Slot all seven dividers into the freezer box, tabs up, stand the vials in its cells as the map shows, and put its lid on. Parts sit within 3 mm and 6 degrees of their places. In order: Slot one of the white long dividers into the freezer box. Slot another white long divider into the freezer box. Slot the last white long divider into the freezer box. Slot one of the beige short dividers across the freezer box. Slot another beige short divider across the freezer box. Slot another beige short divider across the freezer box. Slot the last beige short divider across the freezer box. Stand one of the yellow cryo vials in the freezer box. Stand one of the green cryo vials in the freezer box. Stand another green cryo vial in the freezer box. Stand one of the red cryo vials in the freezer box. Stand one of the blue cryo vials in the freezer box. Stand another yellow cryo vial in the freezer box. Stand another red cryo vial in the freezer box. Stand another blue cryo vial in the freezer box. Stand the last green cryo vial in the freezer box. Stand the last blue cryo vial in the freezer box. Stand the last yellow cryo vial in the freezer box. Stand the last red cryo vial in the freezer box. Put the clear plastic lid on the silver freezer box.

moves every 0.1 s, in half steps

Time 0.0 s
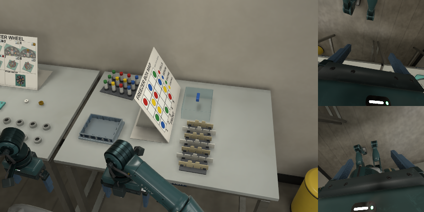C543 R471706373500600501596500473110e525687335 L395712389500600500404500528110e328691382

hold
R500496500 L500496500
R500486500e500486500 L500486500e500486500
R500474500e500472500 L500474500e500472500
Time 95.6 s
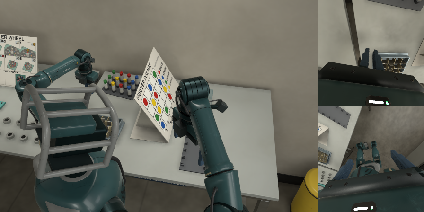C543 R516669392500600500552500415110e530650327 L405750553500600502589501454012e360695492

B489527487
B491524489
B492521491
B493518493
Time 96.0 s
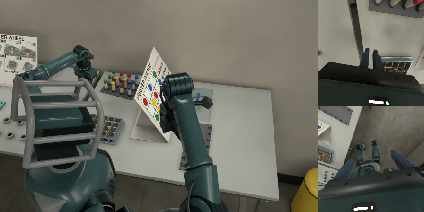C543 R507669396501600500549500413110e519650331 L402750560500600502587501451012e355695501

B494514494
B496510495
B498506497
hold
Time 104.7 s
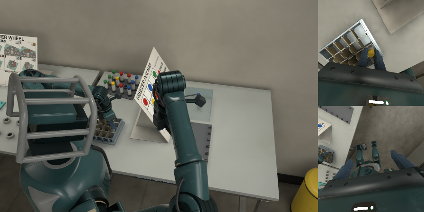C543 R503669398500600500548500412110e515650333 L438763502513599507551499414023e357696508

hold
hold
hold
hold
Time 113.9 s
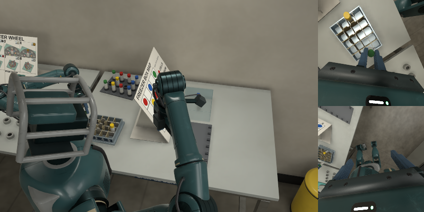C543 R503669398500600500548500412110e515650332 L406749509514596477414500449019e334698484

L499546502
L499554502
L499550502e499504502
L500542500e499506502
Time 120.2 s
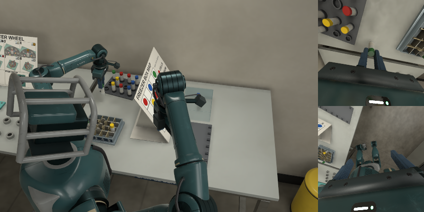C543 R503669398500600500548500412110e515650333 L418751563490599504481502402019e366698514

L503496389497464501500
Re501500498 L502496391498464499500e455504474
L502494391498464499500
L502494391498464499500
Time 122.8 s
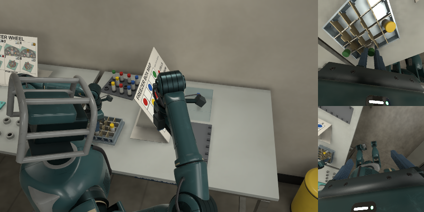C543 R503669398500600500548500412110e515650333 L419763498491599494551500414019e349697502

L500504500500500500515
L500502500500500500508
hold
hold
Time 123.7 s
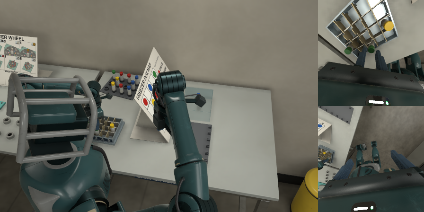C543 R503669398500600500548500412110e515650333 L419757498491599495550500414027e349697502

L508452531501510498505e503508506
L515472562501518498500e516508513
L522494588501526498500e525502522
L525506603501530498500e531498527
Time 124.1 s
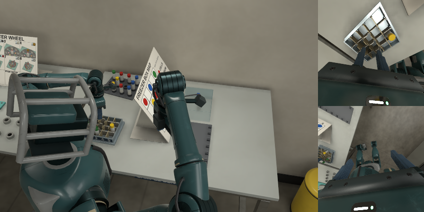C543 R503669398500600500548500412110e515650333 L423753513492600497537500407032e351698504

L527508609501532498500e535498527
L528506611502532496500e540500527
L528508611503534495500
L528508611503534495500
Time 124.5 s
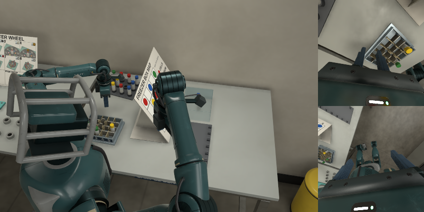C543 R503669398501600500548500412110e515650333 L428754536494600499514500401032e360698510

L529508610502534496505
L531506610502534496500
L531506610502532496500
L528506611503532495500
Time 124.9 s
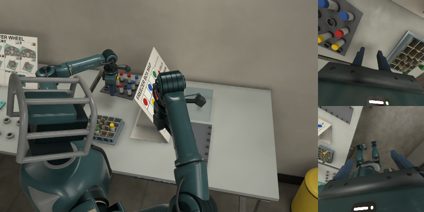C543 R503669398501600500548500412110e515650333 L435755560497600500490500401037e372698516

L529508610501532494500e579500525
L526508597502530496500e583498523
L523506582502526496503e580500515
L515504557502518496500e562502510
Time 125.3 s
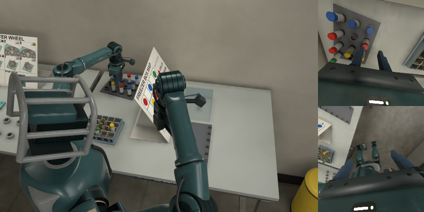C543 R503669398500600500548500412110e515650333 L440757579500600500470500405040e390698521

L508502536503510499496
L504502518
hold
hold
L500500500500500500500
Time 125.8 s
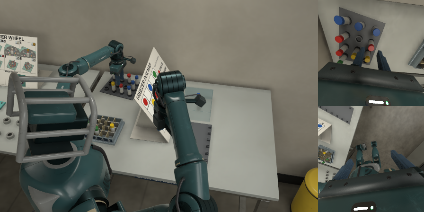C543 R503669398500600500548500412110e515649333 L440757582500600501467501405036e395699521

hold
hold
L500510500
L501522498499500502500
L501532498
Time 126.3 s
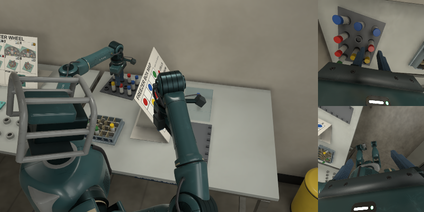C543 R503669398500600500548500412110e515649333 L440759582499600501467500406036e396699521

L502532501
L499526502
L500516500
L500508500
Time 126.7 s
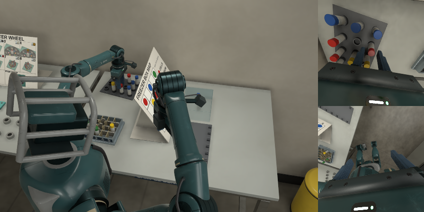C543 R503669398500600500548500412110e515649333 L441765582499600500467500406036e397701521

L500502500
hold
L500500500500500500477
hold
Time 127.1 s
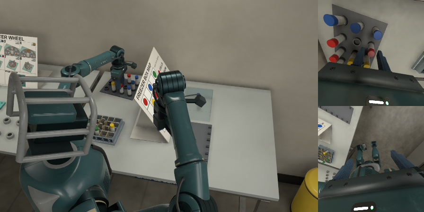C543 R503669398500600500548500412110e515649333 L441765582499600500467500406035e397701521

hold
hold
hold
hold
L500496500
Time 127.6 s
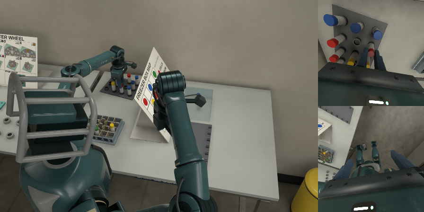C543 R503669398500600500548500412110e515649333 L441765582499600500467500406019e397701521

L500480500
L497460496
L495444484500504500500
L491440466500508500500
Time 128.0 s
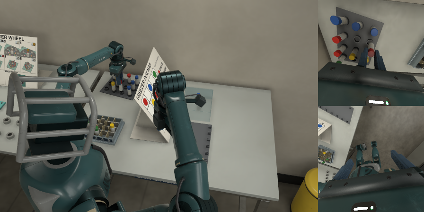C543 R503669398500600500548500412110e515649333 L440756580499600501465500406019e394699521

L481456436500516500500
L474474410500520500500
L473484396498524499500
L475488392497524501500
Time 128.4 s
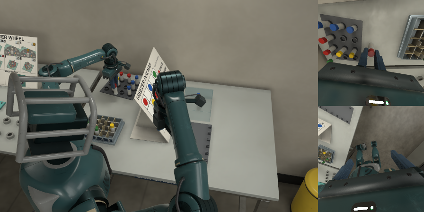C543 R503669398500600500548500412110e515650333 L435750561500600502452502413019e376697517

L478490394497524501500
L484490397497524501500
L489490413496520500500
L494492429497516501500
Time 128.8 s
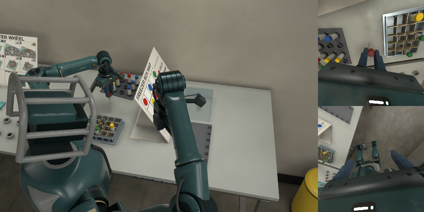C543 R503669398500600500548500412110e515649333 L432748541500600501439501421019e363697512

L496494435498516499500
L498494429498516499500e477506488
L502490413498520499500e480506490
L505488399498524499500e487504491
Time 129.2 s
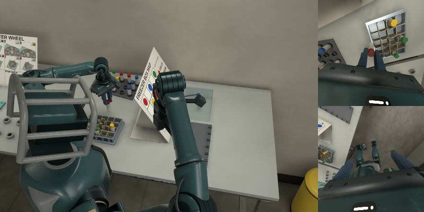C543 R503669398500600500548500412110e515650333 L432746524500600501428501430019e358698509

L509486392498524499500e495500497
L513486392500524500500e507500504
L515488397499524502500e517498511
L514492408497522501500e522498514
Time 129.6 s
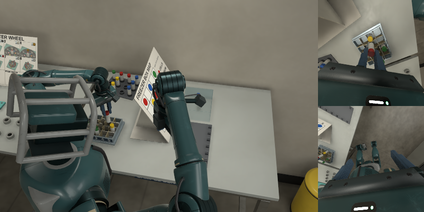C543 R503669398500600500548500412110e515650333 L434743502500600501417501444019e359698509

L510504433498516499500
L508516459498508499500
L504524479
L502524492500502500500
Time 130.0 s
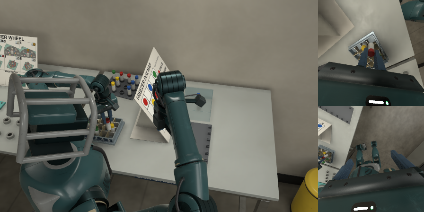C543 R503669398500600500548500412110e515650333 L435747494501600500414501448019e362698511

L500516500
hold
hold
hold
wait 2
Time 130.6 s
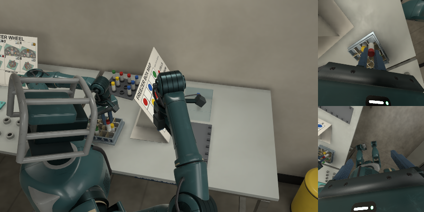C543 R503669398500600500548500412110e515650333 L435748494501600500414501449019e362698511

L500520500
L501544498502500501500
L500560500504500502500
L500562500
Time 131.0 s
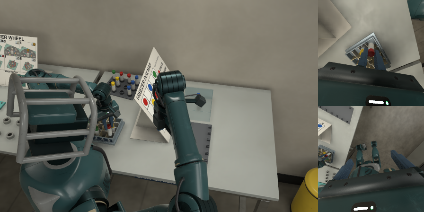C543 R503669398500600500548500412110e515650333 L435757494500600501414500449019e362698512

L500550500
L500532500
L500514500
L500504500500500500514
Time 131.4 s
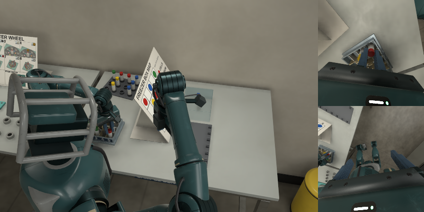C543 R503669398500600500548500412110e515650333 L435763494500600502414501449019e363698512

L500502500500500500508
hold
hold
hold
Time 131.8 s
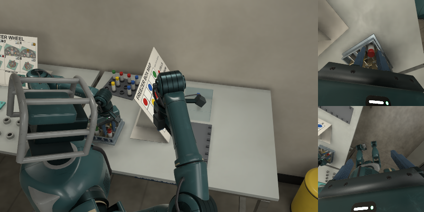C543 R503669398500600500548500412110e515650333 L435763494500600501414501449031e363698512

hold
hold
hold
L500480500
L501462503
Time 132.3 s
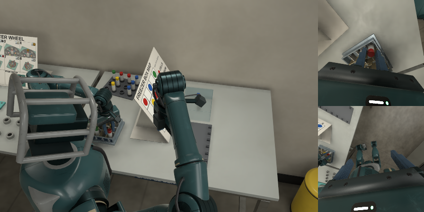C543 R503669398500600500548500412110e515650333 L435762494500600501414501449027e363698512

L499450511
L498452526498502499505
L497470553496504498500
L496490577496506498500
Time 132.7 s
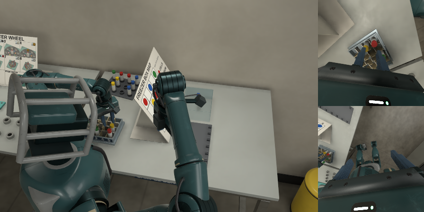C543 R503669398500600500548500412110e515650333 L435753500501600501413501450032e360697510

L496502595496508498500
Re502500501 L497504602498510499500e496506498
L495506605498510499500
L497506606498508499503
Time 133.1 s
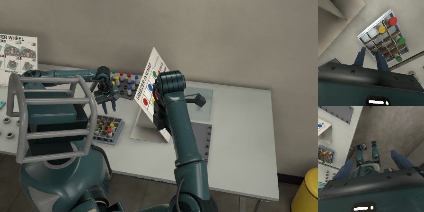C543 R503669398500600500548500412110e515650333 L434753521502600498410501456032e359698510

L498508605496508498500
L499506606496508498500
L503506607498510499500
L506506602498510499500
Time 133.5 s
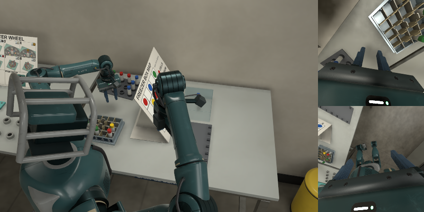C543 R503669398501600500548500412110e515650333 L434755544502600495408500461035e365698513

L508506585
L510504573500506500504
L512502563500506500500
L519502559499506497500
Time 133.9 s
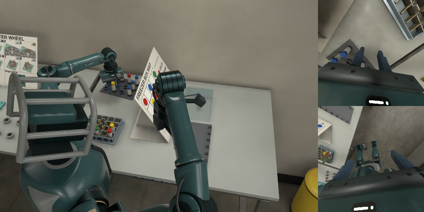C543 R503669398501600500548500412110e515650333 L436756560502600494406500466039e375698517

Re500500500 L534504565499506497497e573496520
L549506570498508499500
L560504558500508500500
L560506536500506500500
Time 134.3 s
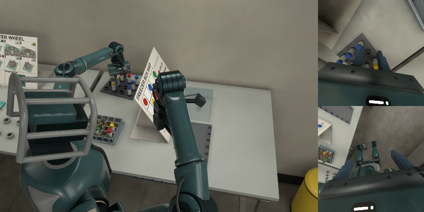C543 R503669398501600500548500412110e515650333 L445757574503600491404500471036e394698521

L548502520500504500500
L532500512
L514500507
hold
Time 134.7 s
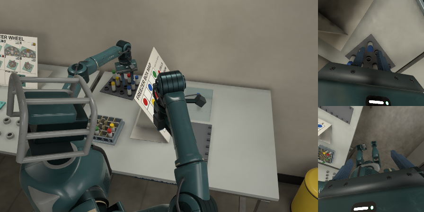C543 R503669398500600500548500412110e515650333 L452757577503600491404500473036e406699521

hold
hold
hold
L501512498
L501524498
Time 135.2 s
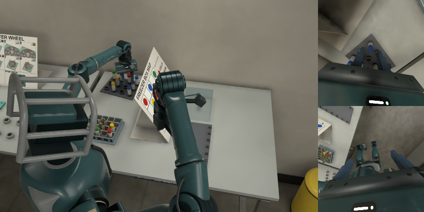C543 R503669398500600500548500412110e515650333 L452758577503600491404500473036e405699521

L502532501
L502532501
L500526500
L500516500
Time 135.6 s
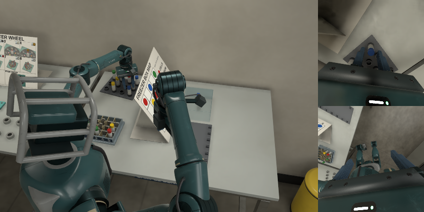C543 R503669398500600500548500412110e515650333 L452764577503600491404500473036e406701521

L500508500502500501500
hold
hold
L499500502500500500477
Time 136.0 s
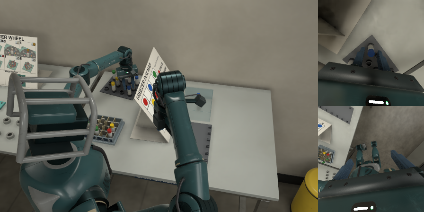C543 R503669398500600500548500412110e515650333 L452765577502600492404500473036e406702521

hold
hold
hold
hold
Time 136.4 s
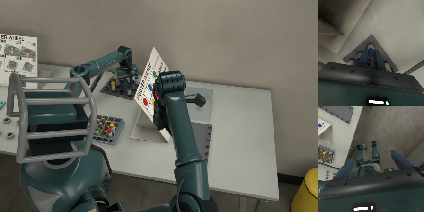C543 R503669398500600500548500412110e515650333 L452765577502600492404500473019e406702521

hold
L500496500
L501478498
L497458496
L489444486500498500500
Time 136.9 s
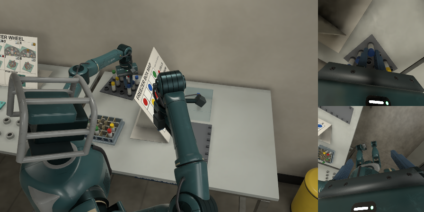C543 R503669398500600500548500412110e515650333 L452761577502600492404500473019e405700521

L478442468
L463458445497494501500
L449476424497492501500
L442486411498492499500
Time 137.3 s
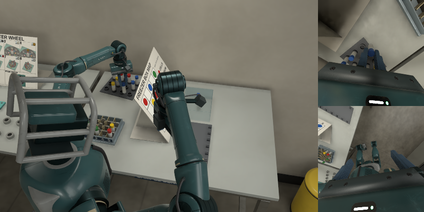C543 R503669398500600500548500412110e515650333 L445752566502600492405500469019e387697520

L439486405498490499500
L439488405497490501500
L439490405497490501500
L439490405497492501500
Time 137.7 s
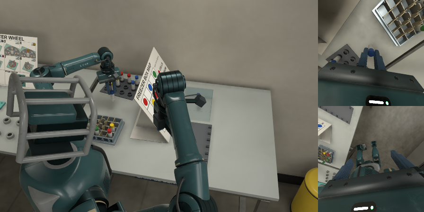C543 R503669398500600500548500412110e515650333 L432749546504600493407500463019e365698513

Re501500498 L439488405498492499500e416510450
L439488405496490498500e421516443
L439488405496490498500
L437488404497490501500
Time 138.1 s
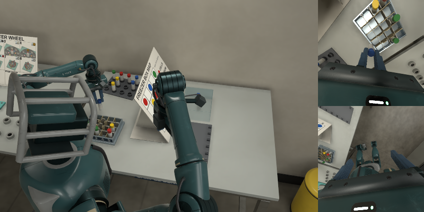C543 R503669398500600500548500412110e515650333 L419746526505600492410501456019e348700501

L439488405497490501500
L443488410497492501500
L446490418497492501500
L458502438497494501500e457492435
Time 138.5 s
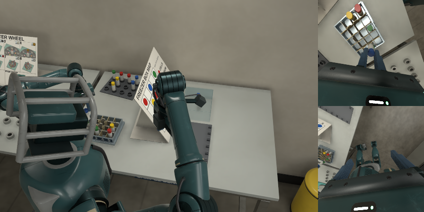C543 R503669398500600500548500412110e515650333 L407744507505600493413501451019e335702485

L472516458497496501500
L486524479
L497524494
L500516500
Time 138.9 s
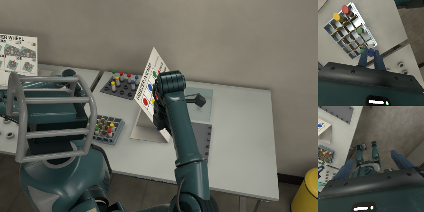C543 R503669398500600500548500412110e515650333 L403748502505599491414500449019e331700478

hold
hold
hold
hold
L499520502
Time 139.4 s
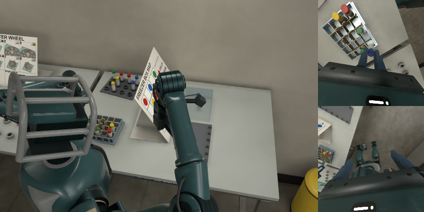C543 R503669398500600500548500412110e515650333 L403748502505599491414500449019e331700478

L499540502
L499556502503500499500
L499560502e501502498
L500546500e504504502
